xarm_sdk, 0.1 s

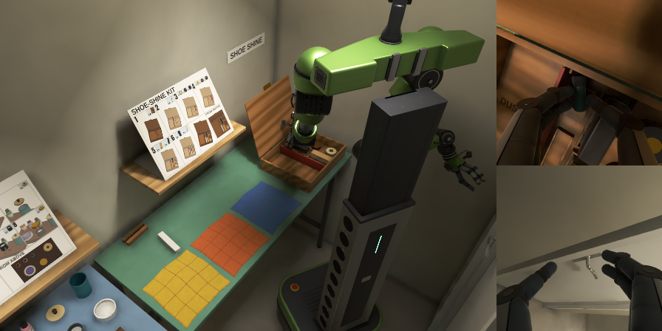R -139 -489 1092, -94 -16 -29, -32 27 91, 66, tips 0 -42 145, 12 41 147, -12 41 146. L 608 -11 899, 0 32 -95, 75 -63 -21, 19, tips 0 19 146, 12 -17 147, -12 -17 147. Base. Camera -888 858 2240, 70 -29 -66, -38 -92 0
right.set_servo_cartesian([-139.1, -488.7, 1091.7, 107.5, -17.7, -85.8])
right.set_gripper_position(443)
right.move_thumb(0.0, -41.9, 145.0)
right.move_index(11.5, 41.0, 146.8)
right.move_middle(-11.5, 40.8, 146.2)
left.set_servo_cartesian([608.0, -11.0, 899.2, -167.5, -13.6, 46.7])
left.set_gripper_position(125)
left.move_thumb(0.0, 18.6, 145.9)
left.move_index(11.5, -16.9, 146.7)
left.move_middle(-11.5, -17.2, 146.8)
base.move(0.0, 0.0, 0.0)

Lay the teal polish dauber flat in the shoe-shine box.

right.set_servo_cartesian([-139.0, -488.6, 1091.7, 107.5, -17.7, -85.8])
right.move_thumb(0.0, -42.5, 145.0)
right.move_index(11.5, 41.0, 146.9)
right.move_middle(-11.5, 41.1, 146.2)
left.set_servo_cartesian([607.1, -11.1, 894.3, -167.5, -13.6, 46.7])
left.set_gripper_position(129)
left.move_thumb(0.0, 19.2, 146.0)
left.move_index(11.5, -17.6, 146.8)
left.move_middle(-11.5, -17.2, 147.0)
base.move(-0.1, 0.0, 0.0)
